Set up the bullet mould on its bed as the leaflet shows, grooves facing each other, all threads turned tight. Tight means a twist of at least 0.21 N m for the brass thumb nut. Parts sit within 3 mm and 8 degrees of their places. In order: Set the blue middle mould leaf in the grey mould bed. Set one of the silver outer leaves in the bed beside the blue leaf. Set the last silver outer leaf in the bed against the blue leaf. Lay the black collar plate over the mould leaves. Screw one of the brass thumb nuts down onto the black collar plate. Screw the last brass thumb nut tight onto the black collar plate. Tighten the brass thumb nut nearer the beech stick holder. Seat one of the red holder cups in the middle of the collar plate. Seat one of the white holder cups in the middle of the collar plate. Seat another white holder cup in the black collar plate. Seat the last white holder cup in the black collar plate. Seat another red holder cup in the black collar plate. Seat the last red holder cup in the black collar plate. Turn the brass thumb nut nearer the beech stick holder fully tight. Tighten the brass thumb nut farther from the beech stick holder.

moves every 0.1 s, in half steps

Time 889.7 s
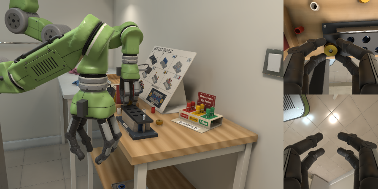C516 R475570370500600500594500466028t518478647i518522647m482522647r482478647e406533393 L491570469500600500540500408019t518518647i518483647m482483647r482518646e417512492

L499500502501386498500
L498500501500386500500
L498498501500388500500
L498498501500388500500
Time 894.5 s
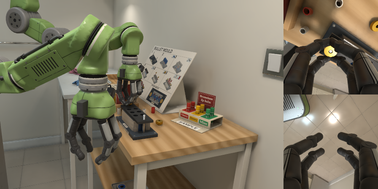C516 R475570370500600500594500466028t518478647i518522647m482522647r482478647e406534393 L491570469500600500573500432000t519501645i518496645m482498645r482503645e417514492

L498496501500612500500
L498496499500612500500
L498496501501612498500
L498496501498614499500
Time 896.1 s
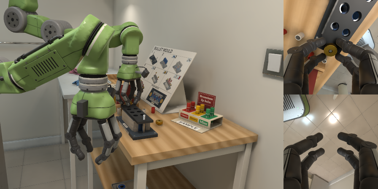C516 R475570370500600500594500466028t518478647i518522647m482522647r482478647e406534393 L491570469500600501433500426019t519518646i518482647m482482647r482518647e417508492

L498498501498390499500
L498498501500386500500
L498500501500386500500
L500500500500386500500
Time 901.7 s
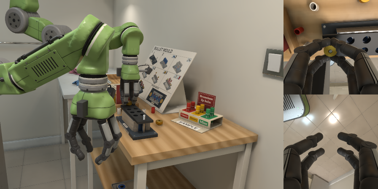C516 R475570370500600500594500466028t518478647i518522647m482522647r482478647e406534393 L491570469500600500519500402000t519505646i518494646m482494646r482505646e417512492

Re502502499 L498496501500612500500e500478500
L498496501500614500500
L498496501500606500500r500482490
L498496501500574500500t500494496i500512494m500511494r500489494
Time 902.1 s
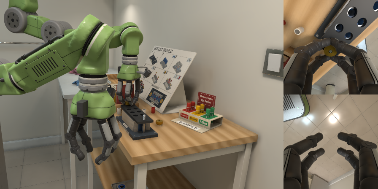C516 R475571370500600500594500466028t518478647i518522647m482522647r482478647e406535393 L491570469500600500448500414000t519505646i518494646m482494646r482505646e417508492

L498496501500538500500t500504500i500499499m500499499r500502499
L498496501498514499500t499511501i500490501m500490501r500511501
Lt499511501i500490501m500489501r500511501
Li500489501m500490501r500510501
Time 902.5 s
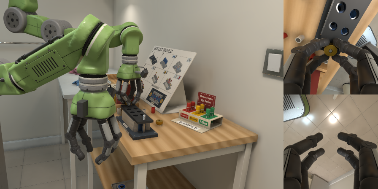C516 R475570370500600500594500466028t518478647i518522647m482522647r482478647e406535393 L491570469500600500428500431010t518514646i518487646m482487646r482512646e417507492

Li500495501
L498498501t500502500i500497500r500503500
L498486501t500504500i500497500m500497500r500504500
L500474500500496500500m500497500
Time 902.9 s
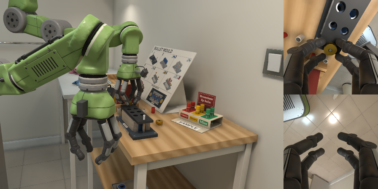C516 R475570370500600500594500466028t518478647i518522647m482522647r482478647e406535393 L490569469500600500428500431020t518518646i518482646m482482646r482518647e417507492

L502470499500482500500
L504474499500466500500
L509480496500444500500
L514488495500426500500
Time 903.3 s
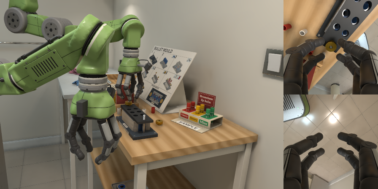C516 R475570370500600500594500466028t518478647i518522647m482522647r482478647e406535393 L492563468500600500447500415025t518520646i518480646m482480646r482520647e418505492

L518494495500416500500
L518498495500412500500
L518500495500410500500
L518502495501410498500
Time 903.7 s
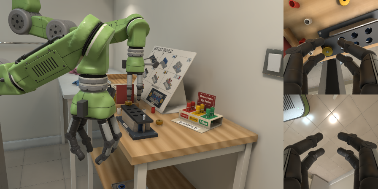C516 R475570370500600500594500466028t518478647i518522647m482522647r482478647e406535393 L496563467500600500501500400025t518520646i518480646m482479646r482520647e423507490

L518502497501410498500
L516502494500408500500
L516504494500408500500
L518504495500410500500
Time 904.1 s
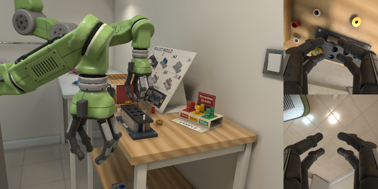C516 R475570370500600500594500466028t518478647i518522647m482522647r482478647e406535393 L500564465500600500570500429025t518520646i518480646m482479646r482520647e427510489

L518504495501410498500
L518504495501410498500
L518504495500408500500
L518504495498410499500
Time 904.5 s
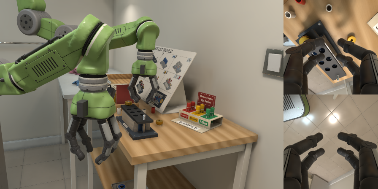C516 R475570370500600500594500466028t518478647i518522647m482522647r482478647e406535393 L505565464500600501599501489025t518520646i518480646m482479646r482520647e432512487

L518506495499410498500
L516506496501410498500
L516506494500408500500
L518506495500410500500
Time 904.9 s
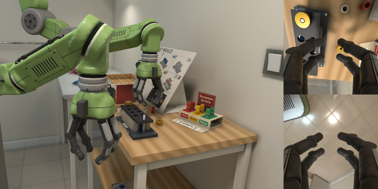C516 R475570370500600500594500466028t518478647i518522647m482522647r482478647e406535393 L509567463500600500584500554025t518520646i518480646m482479646r482520647e436513486

L518506495500410500500
L518508495501408498500
L518510495501410498500
L518510497499410498500
